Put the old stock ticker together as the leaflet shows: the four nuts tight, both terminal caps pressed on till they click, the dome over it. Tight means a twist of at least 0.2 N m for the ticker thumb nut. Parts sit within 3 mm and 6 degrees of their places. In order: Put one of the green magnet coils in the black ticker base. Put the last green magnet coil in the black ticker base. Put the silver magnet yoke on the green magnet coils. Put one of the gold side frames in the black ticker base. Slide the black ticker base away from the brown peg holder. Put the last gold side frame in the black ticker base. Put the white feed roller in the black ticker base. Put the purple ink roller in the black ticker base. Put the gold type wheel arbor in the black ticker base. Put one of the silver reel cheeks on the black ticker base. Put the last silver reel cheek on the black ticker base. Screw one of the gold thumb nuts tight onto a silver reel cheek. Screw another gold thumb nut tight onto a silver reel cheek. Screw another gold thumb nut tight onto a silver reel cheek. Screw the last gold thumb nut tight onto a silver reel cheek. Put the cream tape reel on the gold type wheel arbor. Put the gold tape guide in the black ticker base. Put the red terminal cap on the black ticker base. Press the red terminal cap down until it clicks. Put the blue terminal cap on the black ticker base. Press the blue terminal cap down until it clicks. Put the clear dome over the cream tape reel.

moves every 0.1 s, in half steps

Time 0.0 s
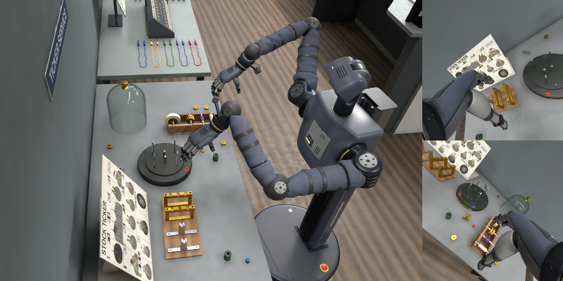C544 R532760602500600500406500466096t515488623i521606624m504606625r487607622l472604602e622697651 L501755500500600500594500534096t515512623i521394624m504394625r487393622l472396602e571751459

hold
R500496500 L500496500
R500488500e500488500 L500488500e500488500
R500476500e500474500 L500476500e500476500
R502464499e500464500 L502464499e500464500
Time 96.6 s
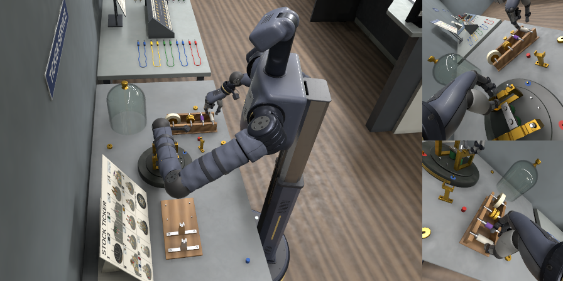C544 R518804616500600500401500487016t515525625i515569626m506544574r490540566l478539560e620748611 L465794550499600502509503400012t515466624i523439625m506440625r490457556l478458551e486741449

L507442469t500505500i500495500m500494500r500501501l500500501
L516464438499498498500t500513500i500487500m500486500r500502504l500502504
L526496408t500512500i500489500m500488500l500501503
L528510394500496500500r500501506l501502505
L528510392r500501505l500500503
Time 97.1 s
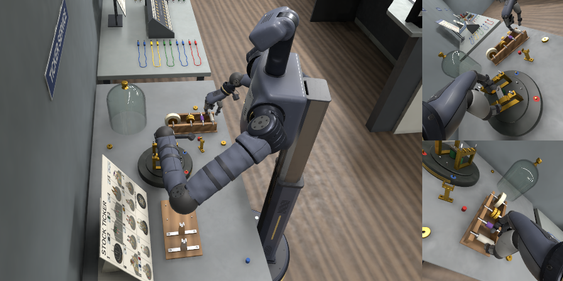C544 R518805616500600500401500487016t515525625i515569626m506544574r490540566l478539560e620748611 L470788532499600502511502401036t515478624i524427625m506427625r490459560l478460555e491736430

L527512395497498499500r500501504l500500503
L527512396r500500502l500500502
L527510396499498498500r500500502
L527510396499496498500
L528512394l501500501
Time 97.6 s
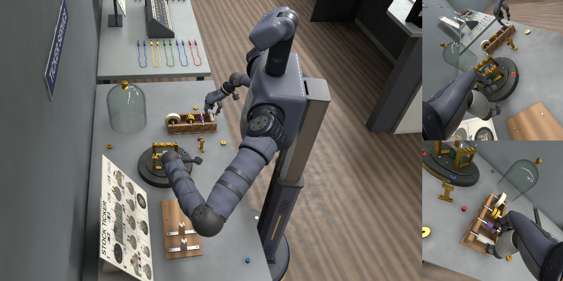C544 R518805617500600500401500487016t515525625i515569626m506544574r490540566l478539560e620748611 L478791500499600501514502401037t515479624i524427625m506427625r490460565l478460558e510728407

L528512394499498498500
L527510396499498498500l500501501
L527510396497498499500l500501501
L527512396497498499500
L526510397499496498500
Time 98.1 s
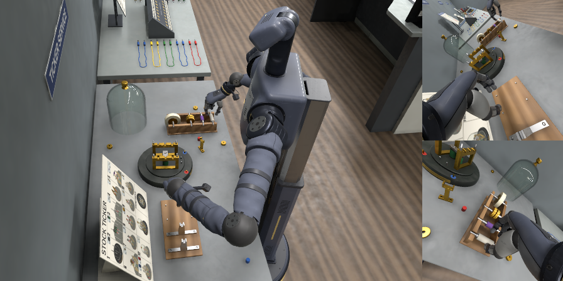C544 R518805617500600500401500487016t515525625i515569626m506544574r490540566l478539560e620748611 L485794471500600500516500401037t515479624i524427625m506427625r490460566l479461560e530714392

L523510402
L521510414
L516506438
L509504462498498501500
L504502483
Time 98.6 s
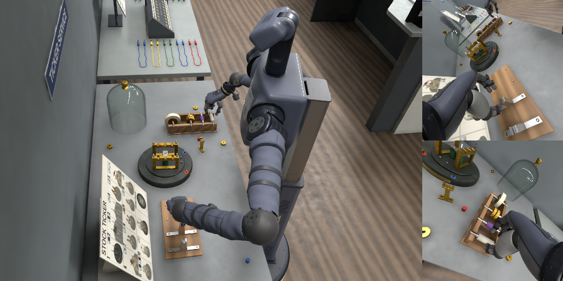C544 R518805617500600500401500487016t515525625i515569626m506544574r490540566l478539560e620748611 L490796453500600500518500402037t515479624i524427625m506427625r490460566l479461560e542704388

hold
hold
L500500500
hold
R500508500500498500500
R499522503500494500500
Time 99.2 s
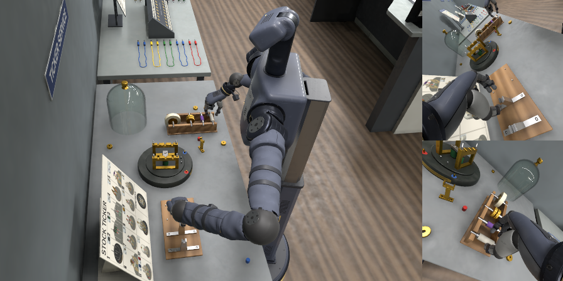C544 R518806617500600500401500486016t515525625i515569626m506544574r490540566l478539560e620748611 L490796453500600500518500402037t515479624i524427625m506427625r490460566l479461560e542704388

R500530504500492500500
R501532502
R500524500
hold
R500502500
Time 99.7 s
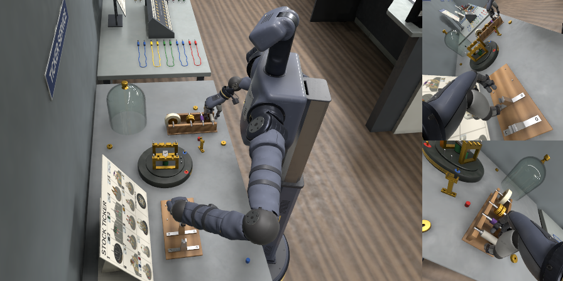C544 R518812617500600500402500483016t515525625i515569626m506544574r490540566l478539560e618748613 L490796453500600500518500402037t515479624i524427625m506427625r490460566l479461560e542704388

R500500500t500506500i500495500
Rt500509500i500490500
Rt500507499i500494499m500500499r500500499l500500499
Rt500503500i500496500m499500500r500500499
Rt500503499i501495499
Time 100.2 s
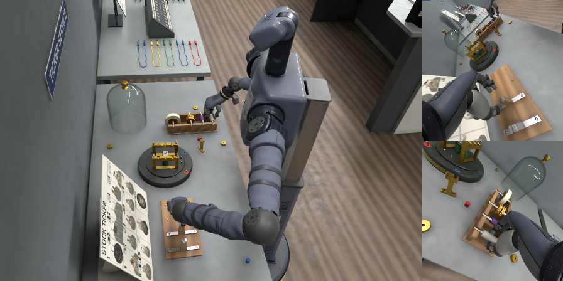C544 R518812617500600500401500483007t515531625i515562626m506544574r490540566l478539559e618749613 L490796453500600500518500402037t515479624i524427625m506427625r490460566l479461560e542704388

Rt501510497i502488497m500500498r500500498l501500499
Rt502516495i503483494m500500497r500500497l501501497
Rt502518494i503482493r500500497
Rt501517494m500500497r500500497l501500497
Rm500500497r500500497l501500498
Rm500500497l500500498
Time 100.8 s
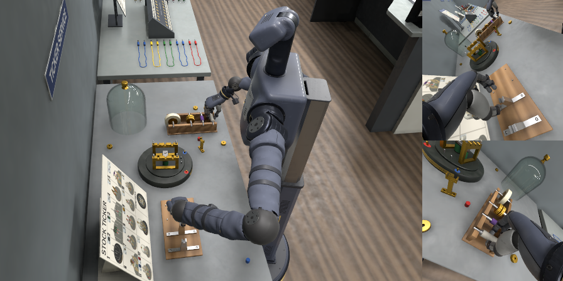C544 R518812617500600500401500483004t516533624i516560626m506544570r490540561l479539555e618749612 L490796453500600500518500402037t515479624i524427625m506427625r490460566l479461560e542704388

Rm500500497r500500497l500500498
hold
Rm500500497r500501497l500501498
hold
R500498500m500500497l500501498
R500488500
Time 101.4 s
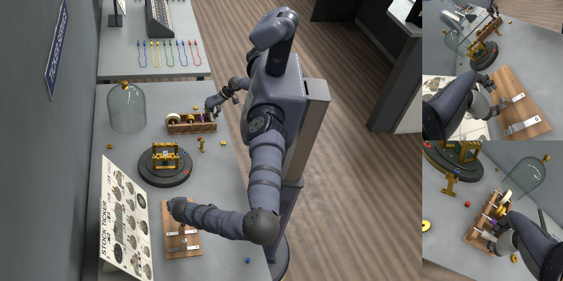C544 R518811617500600500401500483004t515533624i516560626m506544564r490541557l478541552e618749612 L490796453500600500518500402037t515479624i524427625m506427625r490460566l479461560e542704388

R500476500m500501498r499501499l500501499e506498498
R499462498
R493452494
R469454476t502517495r500502499
R441464455500502500500
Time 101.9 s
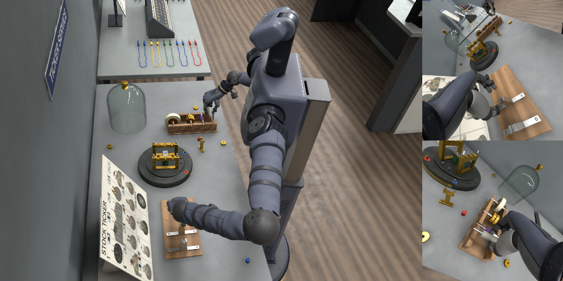C544 R514801613500600500401500483005t515533624i516560625m506545563r490543556l478542551e617749614 L490796453500600500518500402037t515479624i524427625m506427625r490460566l479461560e542704388

R426472444
R422474439500502500500
R421474437
R425476435500502500500e401566479
R431476431
